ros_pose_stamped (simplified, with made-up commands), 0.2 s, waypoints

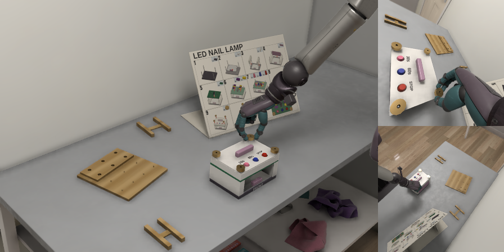R 550 79 105, 0 0 -100, 69 72 0, 17, tips 14 30 124, 23 62 125, 6 62 125, -10 40 64, -21 39 58. Base. Camera -275 1161 891, 62 -61 -49, -69 -73 3
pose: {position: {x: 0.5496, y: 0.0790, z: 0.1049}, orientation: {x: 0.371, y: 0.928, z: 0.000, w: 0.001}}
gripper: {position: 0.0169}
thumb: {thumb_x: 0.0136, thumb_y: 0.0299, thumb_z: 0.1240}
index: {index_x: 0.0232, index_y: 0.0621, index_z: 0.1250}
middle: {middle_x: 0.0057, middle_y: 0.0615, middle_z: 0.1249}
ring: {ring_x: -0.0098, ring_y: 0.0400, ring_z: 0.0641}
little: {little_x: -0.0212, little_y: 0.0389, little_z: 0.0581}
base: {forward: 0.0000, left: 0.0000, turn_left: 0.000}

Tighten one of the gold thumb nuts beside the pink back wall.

pose: {position: {x: 0.5473, y: 0.0800, z: 0.1041}, orientation: {x: 0.463, y: 0.886, z: 0.000, w: 0.000}}
gripper: {position: 0.0011}
thumb: {thumb_x: 0.0177, thumb_y: 0.0545, thumb_z: 0.1145}
index: {index_x: 0.0217, index_y: 0.0515, index_z: 0.1215}
middle: {middle_x: 0.0052, middle_y: 0.0516, middle_z: 0.1200}
ring: {ring_x: -0.0098, ring_y: 0.0400, ring_z: 0.0612}
little: {little_x: -0.0201, little_y: 0.0394, little_z: 0.0554}
